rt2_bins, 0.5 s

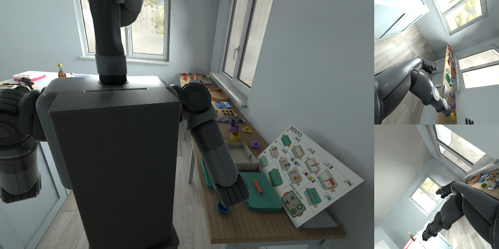R 392 -402 292, 76 62 17, 57 -78 27, 96, tips 17 -13 122, 29 106 123, 6 107 125, -18 107 121. L 567 149 347, -4 -100 4, -92 5 38, 96, tips 17 13 122, 29 -106 123, 6 -107 125, -18 -107 121. Base. Camera -406 24 669, 79 -40 -46, -41 -91 8

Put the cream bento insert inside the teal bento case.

0 128 128 128 128 128 128 0 128 128 128 128 128 128 128 128 128 128 128 128 128 128 128 128 128 128 0 128 128 128 128 128 128 128 128 128 128 128 128 229 120 94
